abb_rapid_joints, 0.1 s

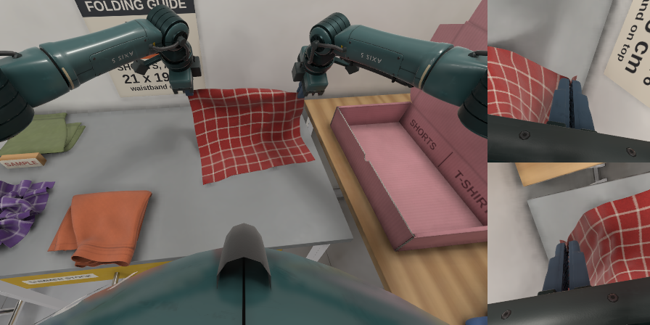R joints 86 22 -92 57 -105 64 -56, 688 -164 931, 42 3 -91, -90 -9 -42, 4. L joints 85 22 -87 63 -113 72 -40, 673 151 948, 43 4 -90, 90 10 43, 2. Torso joints 389. Base. Head 0 50. Camera 106 0 1313, 64 0 -77, 0 -100 0
T_ROB_R: MoveAbsJ [86.4,22.1,-92.3,57.3,-104.9,64.0,-56.4], vmax, fine, tool0;
T_ROB_R: g_MoveTo 3.5;
T_ROB_L: MoveAbsJ [85.3,21.6,-86.8,62.6,-113.3,72.0,-39.6], vmax, fine, tool0;
T_ROB_L: g_MoveTo 2.1;
Set_torso [389.0];
Set_base [0.0,0.0,0.0];
Set_head [0.0,49.9];

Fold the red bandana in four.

T_ROB_R: MoveAbsJ [85.8,20.9,-92.2,55.0,-105.0,63.2,-57.4], vmax, fine, tool0;
T_ROB_L: MoveAbsJ [84.7,21.2,-87.0,61.4,-113.6,71.0,-40.0], vmax, fine, tool0;
T_ROB_L: g_MoveTo 3.0;
Set_base [-0.2,0.1,0.0];
